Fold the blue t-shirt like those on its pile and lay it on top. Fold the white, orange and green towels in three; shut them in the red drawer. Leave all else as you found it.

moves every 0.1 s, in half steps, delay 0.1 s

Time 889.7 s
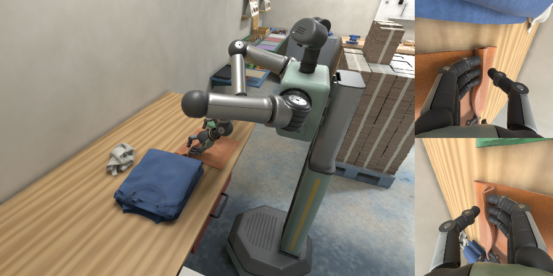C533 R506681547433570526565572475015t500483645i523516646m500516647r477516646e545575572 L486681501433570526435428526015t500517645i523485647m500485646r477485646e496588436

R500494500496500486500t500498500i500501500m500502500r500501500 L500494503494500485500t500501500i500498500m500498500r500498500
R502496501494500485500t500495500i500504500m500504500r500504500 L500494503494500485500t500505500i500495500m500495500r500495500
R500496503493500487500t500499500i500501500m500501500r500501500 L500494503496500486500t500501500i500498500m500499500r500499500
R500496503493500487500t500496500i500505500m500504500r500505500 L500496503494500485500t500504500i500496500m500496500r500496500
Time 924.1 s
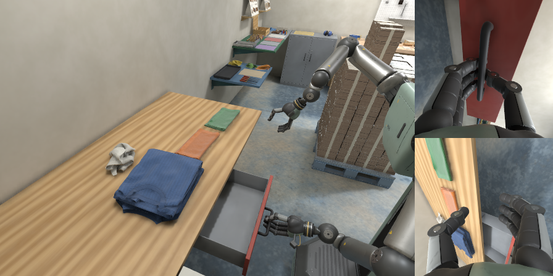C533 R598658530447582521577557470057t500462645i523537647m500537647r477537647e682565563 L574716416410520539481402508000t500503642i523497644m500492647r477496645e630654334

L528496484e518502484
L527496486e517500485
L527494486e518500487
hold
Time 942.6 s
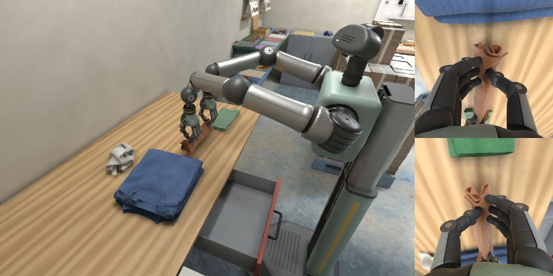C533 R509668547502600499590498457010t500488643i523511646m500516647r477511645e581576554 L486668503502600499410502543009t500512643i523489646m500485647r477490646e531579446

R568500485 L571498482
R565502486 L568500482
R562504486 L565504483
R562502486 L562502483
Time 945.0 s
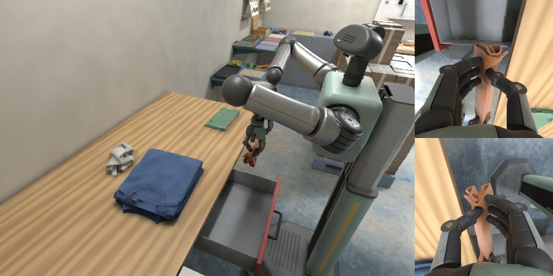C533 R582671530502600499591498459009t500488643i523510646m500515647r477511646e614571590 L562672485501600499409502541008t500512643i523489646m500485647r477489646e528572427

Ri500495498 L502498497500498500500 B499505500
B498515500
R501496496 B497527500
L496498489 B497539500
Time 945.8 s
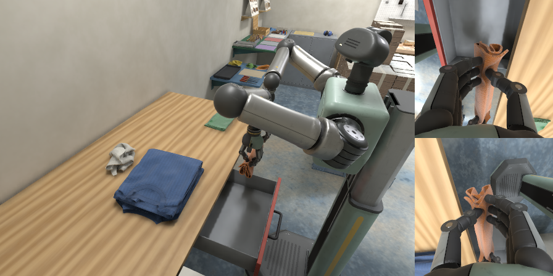C533 R574671508502600499591498459009t500488643i523510646m500515647r477511646e606571567 L554671463502600499408502540008t500512643i523489646m500486647r477489646e520572404

B493562501
B494559501
L501500498 B495554501
B496546500
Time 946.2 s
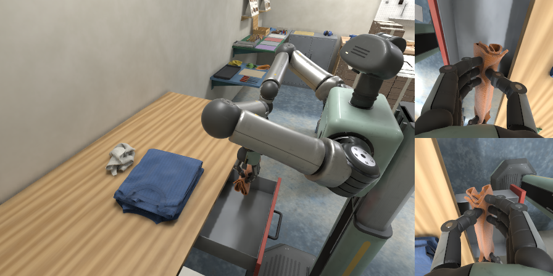C533 R566671482502600499591498459009t500488643i523510646m500515647r477511646e598571542 L546671437502600499408502540008t500512643i523489646m500486647r477489646e512572379

L502500501500500500500 B497536500
B498524500
B499512500
hold
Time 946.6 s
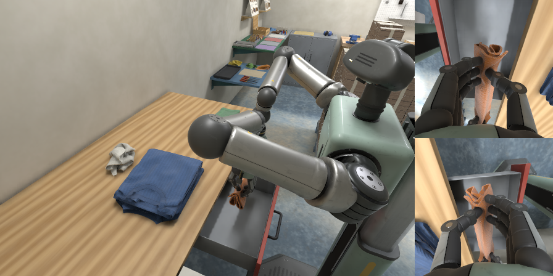C533 R560671465502600500591498459009t500488643i523510646m500515647r477511646e592571526 L540672420502600500408502540008t500512643i523489646m500486647r477489646e506572363

hold
hold
hold
hold
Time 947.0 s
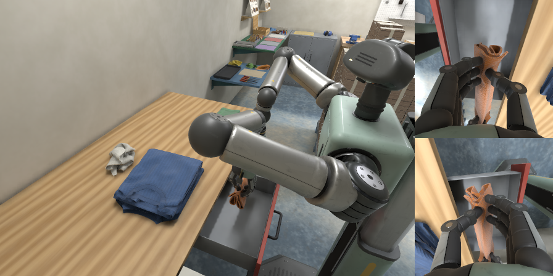C533 R561671466502600499591498459009t500488643i523510646m500515647r477511646e592571525 L540672421502600499408502540008t500512643i523489646m500486647r477489646e506572362

R499520489 L502520488
R498542486500498500500 L502540484
R497550488 L500548484
R499550489500498500500 L500550487500498500500
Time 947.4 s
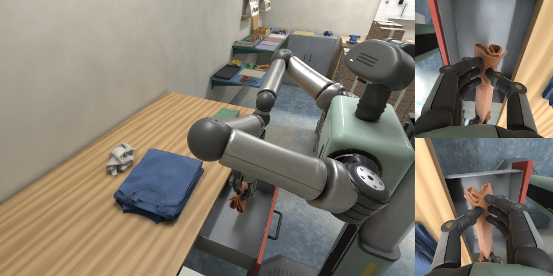C533 R560676464502600499592498460009t500488643i523510646m500515647r477511646e589574524 L540676419502600499408502540008t500512643i523489646m500486647r477489646e505575362

R502550494 L503550493
R502550497 L504550495
R504548498e485530496 L504548498
R504550498 L504548498
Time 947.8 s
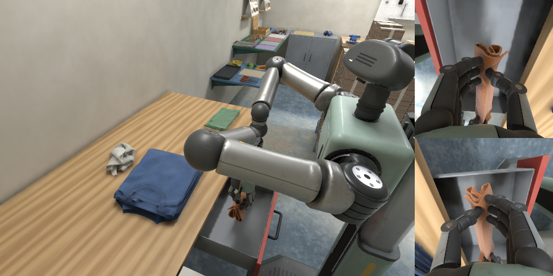C533 R559688463502600499592498460009t500488643i523510646m500515647r477511646e584582523 L540688417502600499408502539008t500512643i523489646m500486647r477489646e503583363

R502552497 L502550497
R504552498 L501552498e497532507
R503550500 L503550500
R503546500 L503546500
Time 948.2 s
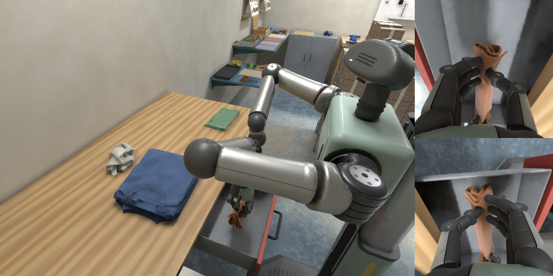C533 R560699462502600499592498460009t500488643i523510646m500515647r477511646e581590522 L540699417502600499408502540008t500512643i523489646m500486647r477489646e503591366

R503528500 L501528498
hold
L502498497
hold
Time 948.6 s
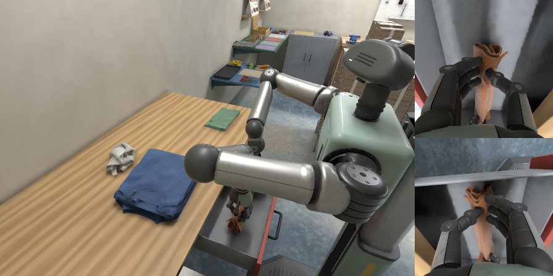C533 R560706463502600499592498460009t500488643i523510646m500515647r477511646e580595522 L540706417502600499408502540008t500512643i523489646m500486647r477489646e503596367

hold
hold
R497498500 L500498500
hold
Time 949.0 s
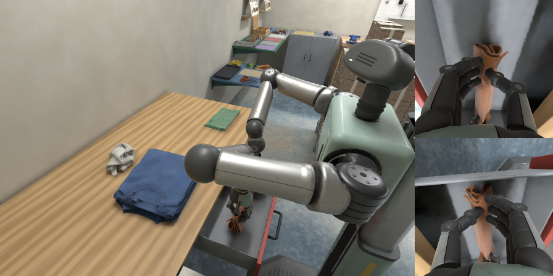C533 R560706463502600499592498460009t500488643i523510646m500515647r477511646e580595522 L540706417502600499408502540008t500512643i523489646m500485647r477489646e503596367

hold
R501498498
L501498498
hold
R501500498 L500500497
R499506494 L498504493
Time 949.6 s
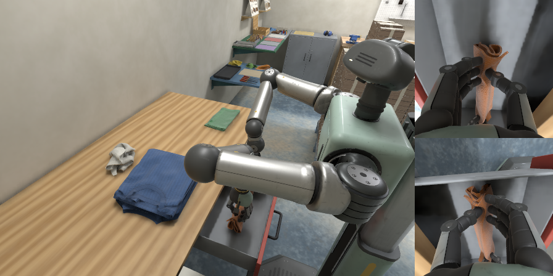C533 R560706463502600499592498460009t500488643i523510646m500515647r477511646e580595522 L540706417502600499408502540008t500512643i523489646m500485647r477490646e503596367

R497508490 L497508490
R496508486 L496508486
R492508484 L494508482
R491506480 L491506480
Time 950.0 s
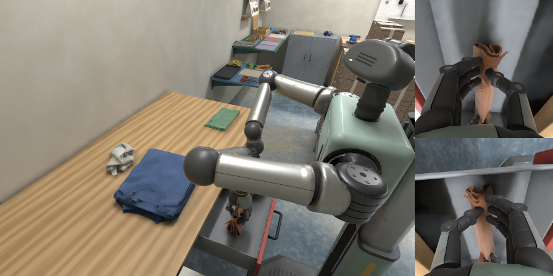C533 R559708460502600499592498460009t500488643i523510646m500515647r477511646e578596520 L539708415502600499408502539008t500512643i523489646m500485647r477490646e503597366

R491504480 L491506480
R492504478 L492506478
R492506478 L493504477
R493506479 L492504478
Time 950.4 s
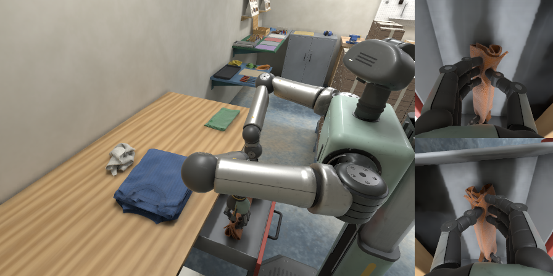C533 R556709457502600499592498460009t500488643i523510646m500515647r477510646e574598516 L537709411502600499408502540008t500512643i523489646m500485647r477490646e502598361

R493506479e479500481 L492506478
R493506479e482502481 L493508479
R495504481 L497506482
R499502489 L499502489
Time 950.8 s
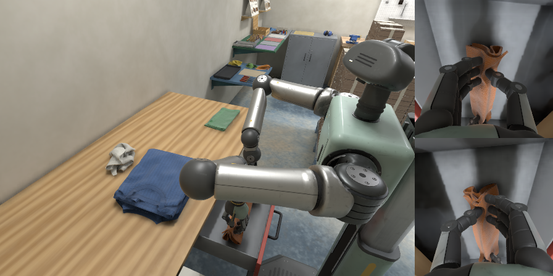C533 R554711451502600499592498460009t500488643i523510646m500515647r477510646e570599512 L535711406502600499408502540008t500512643i523489646m500485647r477490646e501598356

hold
hold
hold
hold
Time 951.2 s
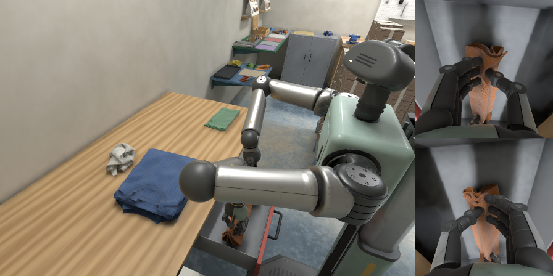C533 R554711451502600499592498460009t500488643i523510646m500515647r477510646e569600511 L535711405502600499408502540008t500512643i523489645m500485647r477490646e501599355

hold
R503500502
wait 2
R503498500
hold
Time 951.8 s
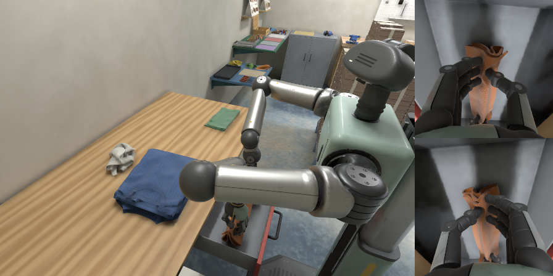C533 R554711451502600499592498460009t500488643i523510646m500515647r477510646e569600511 L535711405502600499408502540008t500512643i523489645m500486647r477490646e501599355

R501500496 L501500496
R499504489 L500504490
R498506483 L499506482501500498500
R499506482 L499506479
R501508480 L499508479e498500483
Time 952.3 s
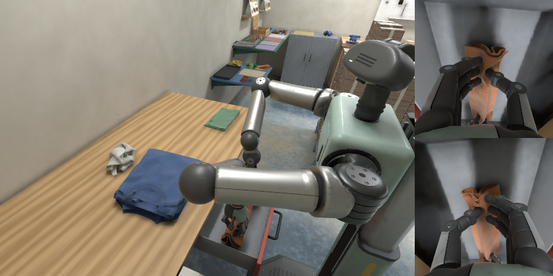C533 R554712449502600499592498460009t500488643i523510646m500515647r477510646e568601510 L535712403502600499408502540008t500512643i523489645m500485647r477490646e501599352

R502510481 L501510480
R502510481 L501510483
R501510483 L501510483
R500510484 L501510483
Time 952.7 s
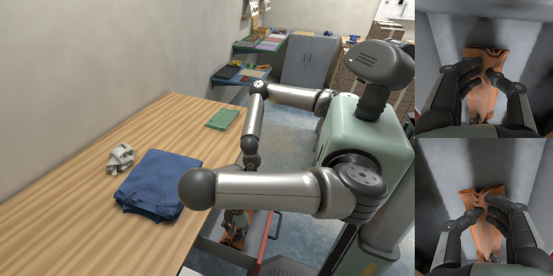C533 R554715445502600499592498460009t500488643i523510646m500515647r477510646e565603506 L534714399502600499408502540008t500512643i523489645m500486647r477490646e501600349

R498510486 L500510484
R500508490 L499508489
hold
hold
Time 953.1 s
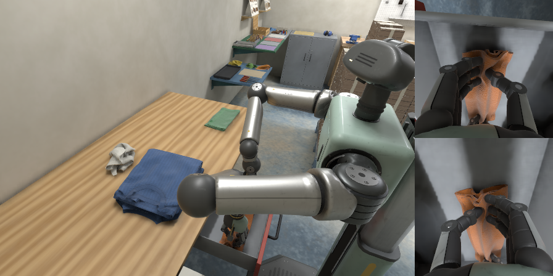C533 R553717442502600499592498460008t500488643i523510646m500515647r477510646e564605503 L534717396502600499408502540008t500512643i523489645m500486647r477490646e501601346

hold
R500504500i500496498m500492497 L500504500t500491497i500503499
R500506500t500504498i500499499m500495498r500499499 L500508500t500496499i500501500m500505499r500501500e501516496
R502504501t500495501i500506501m500501500r500505501 Lt500505501i500495501m500498500r500494501e501516493
Rt500491502i500509501m500504500r500508501 Lt500509501i500492501m500495500r500491501
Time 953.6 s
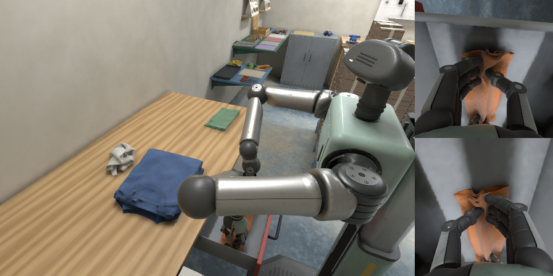C533 R553718442502600499592498460009t500488643i523510646m500515647r477510646e564606503 L534718396502600499408502540009t500512644i523489646m500486647r477490646e501603345

Rt500491502i500509501m500505500r500508501 Lt500509501i500492501r500491501
Rt500493501r500507501 Lt500508501i500493501m500496500r500492501
Ri500502500r500503500 Li500495500m500497500
Rt500499500 Lt500505500m500496500r500495500
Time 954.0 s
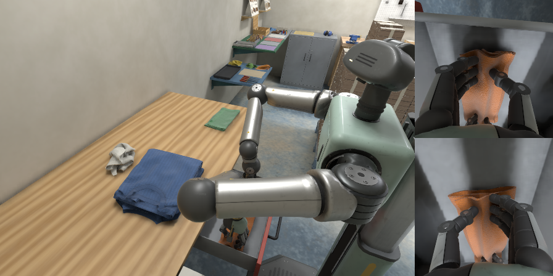C533 R553718442502600499592498460022t500480645i523519647m500519647r477519647e564606503 L533718396502600499408502540021t500520645i523481647m500482646r477481647e501604345

Rt500498500i500502500m500502500r500502500 Lt500506500m500495500r500495500
Ri500502500 Lm500495500
Lt500502500r500497500
Li500498500m500496500
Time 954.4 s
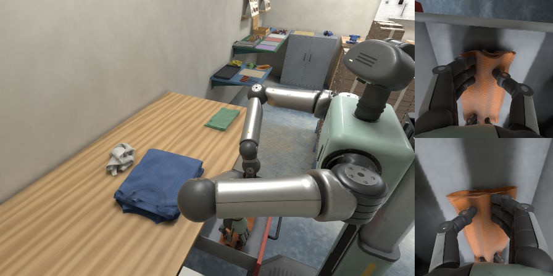C533 R553718442502600499592498460025t500478645i523521647m500521647r477521647e564606503 L533718396502600499408502540030t500526645i523478647m500478646r477476647e501604345

Rt500497500i500503500m500503500r500503500 Lm500499500r500500499
Lr500501500
hold
hold
hold
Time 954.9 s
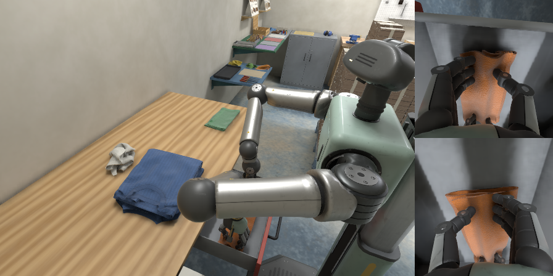C533 R553718442502600499592498460032t500475645i523524647m500524647r477524647e564606503 L534718396502600499408502540033t500526645i523476647m500475646r477476647e501604345

Lt500502500i500497500m500498500r500498500
Rt500497500i500502500m500503500r500502500
hold
Ri500502500r500502500
Lr500499500
hold
Ri500501500r500501500 Lt500502500i500498500m500498500r500498500
Rt500497500i500503500m500502500r500503500 Lt500503500i500497500m500497500r500497500
hold
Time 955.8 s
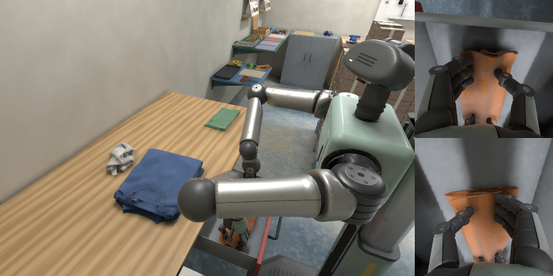C533 R553718442502600499592498460037t500472645i523526647m500527647r477526647e564606503 L533718396502600499408502540038t500529645i523473647m500473646r477473646e501604345

hold
hold
hold
Rm500501500 Lt500502500i500499500m500498500r500498500
Rt500498500i500502500m500503500r500502500 Li500498500
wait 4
